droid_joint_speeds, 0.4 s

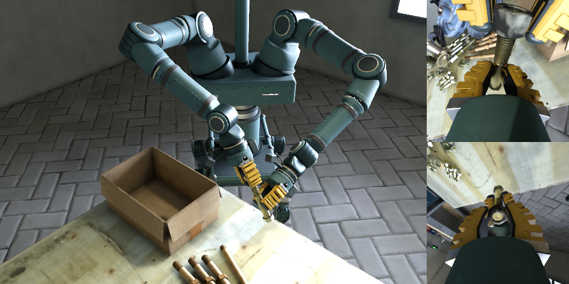R joints 25 65 43 96 97 -32 -52, 637 -28 188, 32 38 -87, -83 -32 -45, 28. L joints 36 83 42 93 135 12 101, 659 6 121, 59 -69 -41, -79 -40 -47, 16. Torso joints 58. Camera 1517 -141 933, -82 1 -57, 3 100 -3

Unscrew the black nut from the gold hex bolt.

[0.04, 0.03, 0.05, 0.01, -0.06, -0.04, -1.32, 0.47, 0.00, 0.00, 0.00, 0.00, 0.00, 0.00, 0.00, 0.92, 0.000]
